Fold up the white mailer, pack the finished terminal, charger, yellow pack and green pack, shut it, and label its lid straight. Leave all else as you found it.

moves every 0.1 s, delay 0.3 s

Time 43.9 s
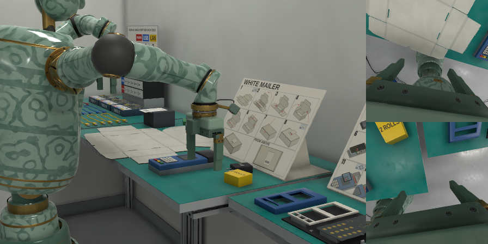C512 R513591545500600500553500415110e463518497 L429559671500600500553500415110e390501733

hold
R499496500e500493501 L499497500e497491497
R499489500e500480502 L499489499e491475493
R499481499e500469503 L498480499500500499500e487463490
R499476499e500465503 L498475499e487460489
R499474500e500465503 L499474500e488462489
R500476500e500468503 L500477501e490466490
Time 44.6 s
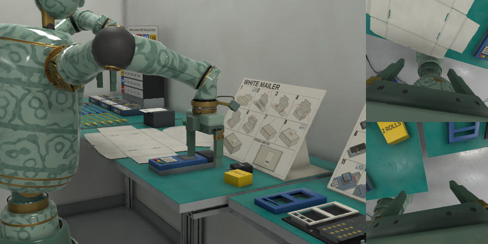C512 R513588545500600500553500415110e463514497 L429556671500600500553501415110e388496731

R500482500e501472503 L501482501e493471492
R500490500e503477504 L501489500e497478493
Re503486504 L500497500500500501500e499488496
hold
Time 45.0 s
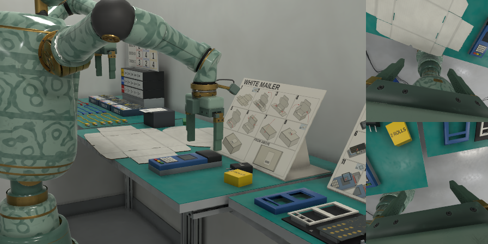C512 R513576545500600500553500415110e463496499 L429544671500600500553500415110e382476726

hold
hold
hold
B500502499
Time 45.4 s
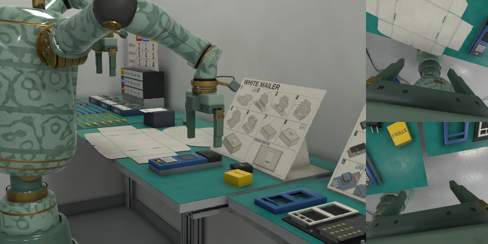C512 R513576545500600500553500415110e464492500 L429544671499600500553501415110e382473724

L500499500 B500510497
B499522495
B499533492
B499542489
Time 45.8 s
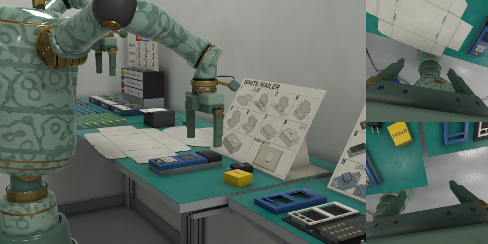C512 R513576545500600500553500415110e464492500 L429544671499600501553501415110e382473725

B499549487
B499553487
B499555486
B499553486
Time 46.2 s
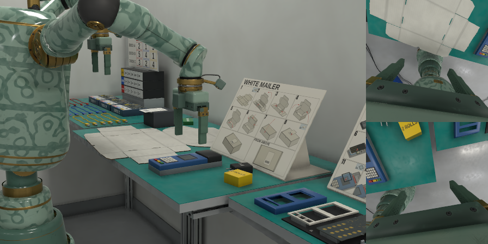C512 R502576554500600500550500414110e454492509 L422544683499600501551501414110e378473735

B499548488
B499541490
B499532492
B499521494
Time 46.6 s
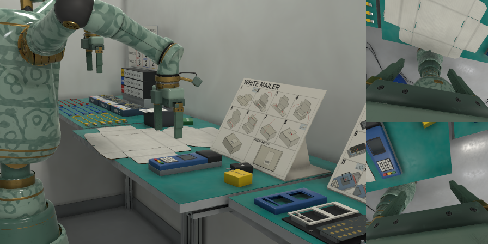C512 R487575569500600500547499412110e437492526 L412544701500600500547500412110e371473755

B500509498
hold
hold
hold
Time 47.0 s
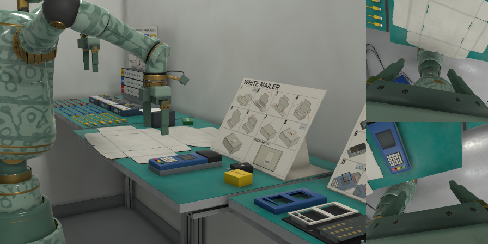C512 R480575577501600499545499411110e427492537 L407544711500600500545500411110e366473768

hold
hold
Re497509495
Re496521491
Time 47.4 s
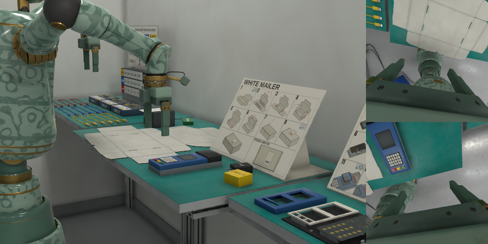C512 R480576577500600500545500411110e427492537 L408544710499600500545501411110e366473767

Re496525491
R500499500e497522493
Re498519495
Re498517496
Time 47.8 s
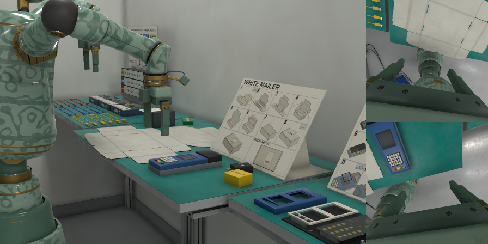C512 R480576577500600500545500411110e426497535 L408544710499600500545501411110e366473767

R500500500e500514498
Re499511498
Re499512498
hold
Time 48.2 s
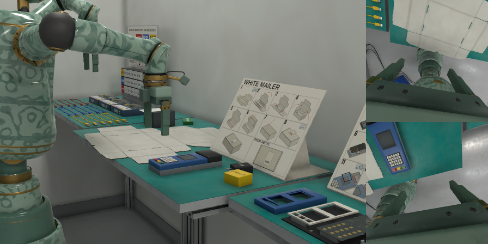C512 R480576577500600500545500411110e425505532 L408544710499600500545501411110e366473767

Re500507499
Re500509499
hold
R500499500e500507499
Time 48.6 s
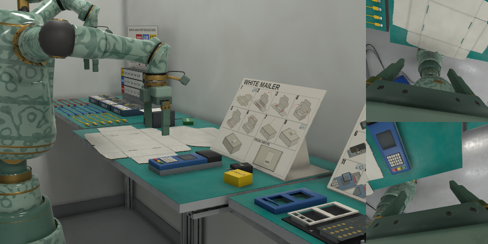C512 R480576577500600500545500411110e425510532 L408544710500600500545501411110e366473767

Re500508499
hold
Re499506500 Le501500500
hold
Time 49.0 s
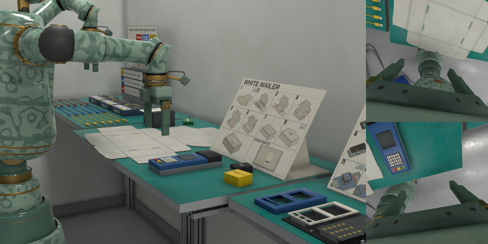C512 R480576577500600500545500411110e424513531 L408544710499600500545501411110e366473767

R500499500500500499500
hold
R500499500
hold
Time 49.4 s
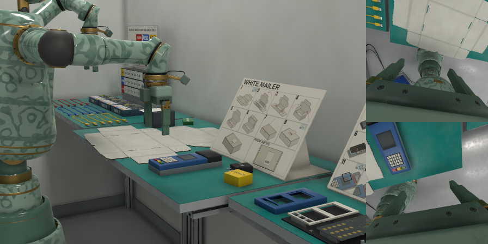C512 R480576577500600500545500411110e424515531 L408544710500600501545501411110e366474768

hold
Le505512506
Le510526512
Le512532513
Le513534510
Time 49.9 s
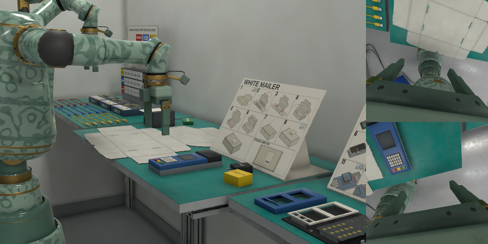C512 R480576577500600500545500411110e424515531 L408544710500600501545501411110e366474768

Le513535508
L499501500e513536506
Le513533503
Le512532501
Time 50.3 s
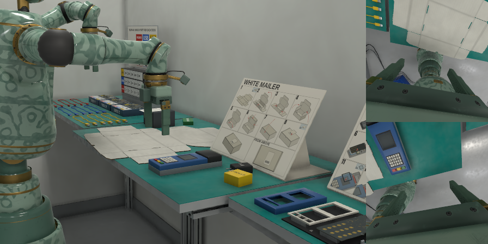C512 R480576577500600500545500411110e424515531 L408544710500600500545501411110e371486773

Le512532500
L500500500500499500500
L500500500
hold
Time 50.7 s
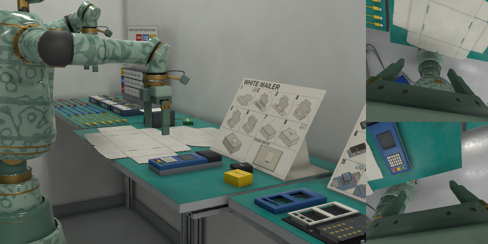C512 R480576577501600500545500411110e424515531 L408544710500600500545500411110e376500775

hold
R496503516500500500476 L497513509501501501460
R492507533 L494527518502501501460e488525511
R490509545 L492537526502500501460e481534514
R489510550500501500500 L492541529503500501460e476535515
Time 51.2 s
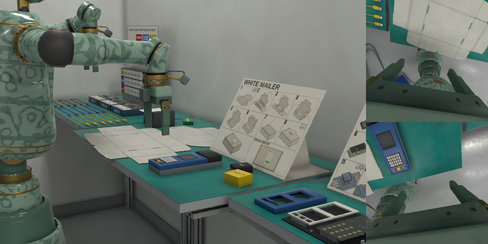C512 R480576577500600500545500411110e424515531 L408544710500600500546500411110e377504775

R488510552 L491542529503501501460e473535512
R488511552e534505526 L491542529503501501466e471534509
R488511552e535504530 L491543530503501501500e469531507
R489510552500501500500 L491543530503501501500e469531504
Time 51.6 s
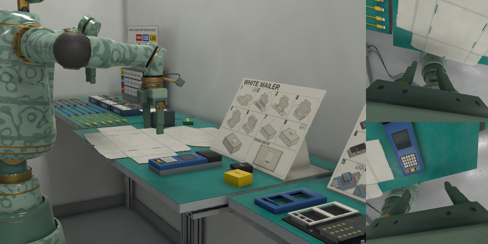C512 R476580594500600500544499410086e434517537 L405559720498600503545504411034e369517780

R488511551 L491542529503501501500e469529502
R488511551 L491542529504500501500e469526501
R488510551501500500500 L491542529504500501500
R488510552501501500500 L492541528503501501500
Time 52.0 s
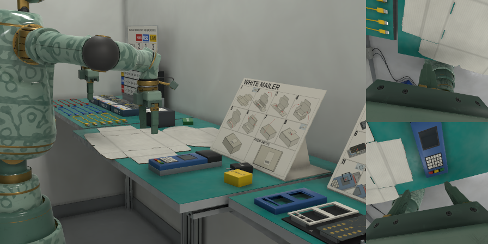C512 R471585617500600499543499410086e449520550 L402578733496600507544508410000e356532783

R489511552 L494539521
R489511551 L496537514502501500500
R489511551 L498533506
R489510551501501500500 L500526501
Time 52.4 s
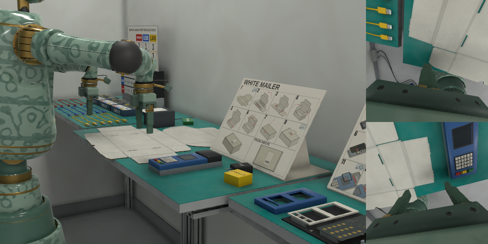C512 R466590640500600499542499409086e461523570 L398597746494599512543513411000e343542783

R489510552 L500515500
R489511551
R489511551
R489512550501501500500 L500499499
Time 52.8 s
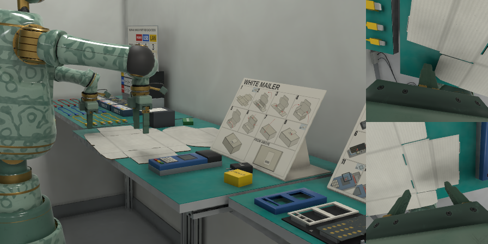C512 R461595663500600499541499409086e467527593 L397611749494599513542515410000e339548781

R491518541
R494525529
R498528514
R500526503
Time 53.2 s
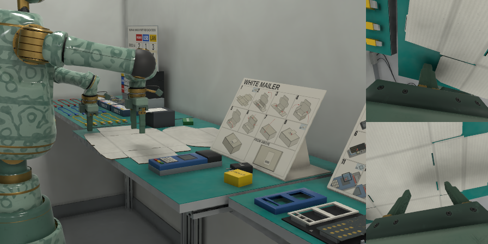C512 R456600686500600499541499409086e466531616 L397613749494599513542515411000e339549780

R501516499501500500500
hold
hold
hold
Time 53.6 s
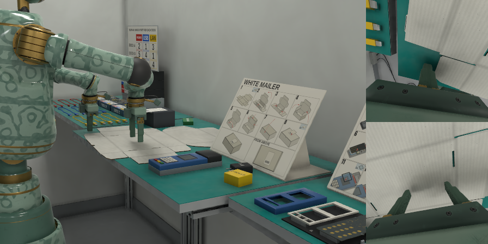C512 R454611694500600499540499408086e461539625 L397613749494599513542514411000e339549780

hold
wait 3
R503505499500501500500 L504501499
R505511499 L507503499
R504513499 L505507499
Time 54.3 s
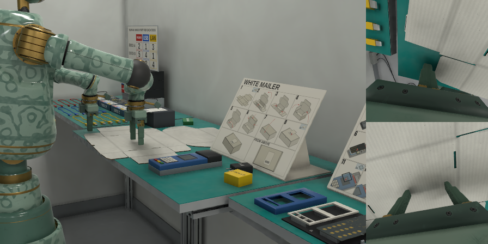C512 R454613694500600500540500409086e461539624 L397613749494599513542514411000e339549780

R501511499 L501509500
L500507500
R501511499
hold
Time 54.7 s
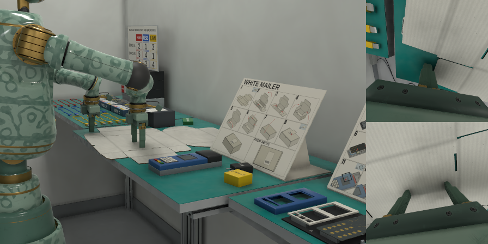C512 R456615693500600500539500408086e461541624 L399614749494599513542514411000e341550780

hold
L502502498
L503500496
L504500493
L504500493
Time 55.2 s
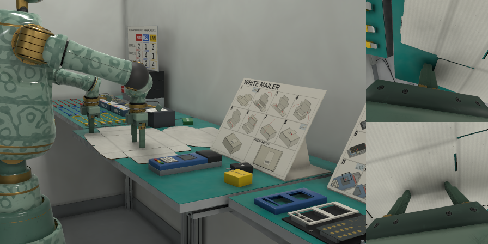C512 R456615693500600500539500408086e460541624 L399615749494599513542514411000e341550779

L503498496
L502495498499500501500
L502494498496499506500
L502494498494498512500
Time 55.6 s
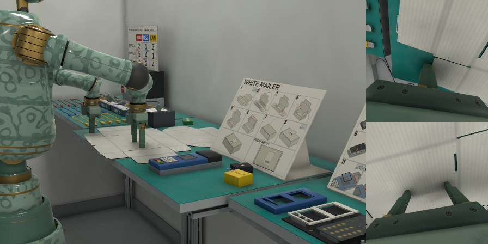C512 R456615693500600500539500408086e461541624 L400615747494599513542515411000e343551779

L502494498493499515500
L503493497492501514500
L504492497490504507500
L504491497487505499500
